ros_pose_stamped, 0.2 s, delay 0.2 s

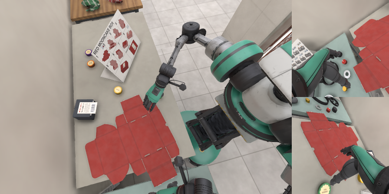R 400 -255 923, -5 -7 -100, 87 48 -8, 96, tips 15 -12 123, 21 106 124, 4 106 125, -13 107 122, -28 104 102. L 555 131 977, 0 0 -100, -100 0 0, 96, tips 15 12 123, 21 -106 124, 4 -106 125, -12 -107 122, -28 -104 102. Base. Camera 549 -5 1639, -14 -39 -91, -91 40 -3
right_pose: {position: {x: 0.4000, y: -0.2553, z: 0.9226}, orientation: {x: -0.508, y: -0.860, z: 0.045, w: 0.005}}
right_gripper: {position: 0.0960}
right_thumb: {thumb_x: 0.0149, thumb_y: -0.0120, thumb_z: 0.1231}
right_index: {index_x: 0.0211, index_y: 0.1057, index_z: 0.1242}
right_middle: {middle_x: 0.0039, middle_y: 0.1063, middle_z: 0.1253}
right_ring: {ring_x: -0.0125, ring_y: 0.1067, ring_z: 0.1216}
right_little: {little_x: -0.0282, little_y: 0.1044, little_z: 0.1022}
left_pose: {position: {x: 0.5553, y: 0.1315, z: 0.9775}, orientation: {x: 0.707, y: -0.707, z: 0.000, w: 0.001}}
left_gripper: {position: 0.0960}
left_thumb: {thumb_x: 0.0151, thumb_y: 0.0120, thumb_z: 0.1231}
left_index: {index_x: 0.0211, index_y: -0.1057, index_z: 0.1242}
left_middle: {middle_x: 0.0040, middle_y: -0.1062, middle_z: 0.1253}
left_ring: {ring_x: -0.0125, ring_y: -0.1069, ring_z: 0.1215}
left_little: {little_x: -0.0281, little_y: -0.1044, little_z: 0.1022}
base: {forward: 0.0000, left: 0.0000, turn_left: 0.000}

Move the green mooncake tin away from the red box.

right_pose: {position: {x: 0.3727, y: -0.2932, z: 0.9060}, orientation: {x: -0.378, y: -0.925, z: 0.031, w: -0.001}}
left_pose: {position: {x: 0.5551, y: 0.1315, z: 0.9779}, orientation: {x: 0.707, y: -0.707, z: 0.000, w: 0.000}}
